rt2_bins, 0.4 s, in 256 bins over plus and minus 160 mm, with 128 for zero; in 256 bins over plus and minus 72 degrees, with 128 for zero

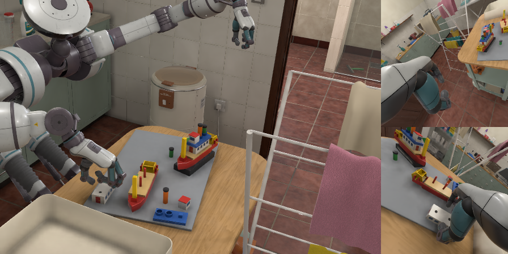R 620 -352 51, 3 1 -100, 98 22 3, 33, tips 24 21 138, 23 95 139, 9 54 93. L 743 498 306, 0 0 -100, -82 57 0, 13, tips 24 -35 133, 26 -81 135, 9 -54 93. Camera 1316 -1270 891, -36 80 -48, 90 44 7

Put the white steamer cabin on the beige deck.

0 128 128 125 128 129 128 183 128 128 128 128 128 128 128 128 128 128 128 128 128 128 128 228 128 128 128 128 128 128 128 128 128
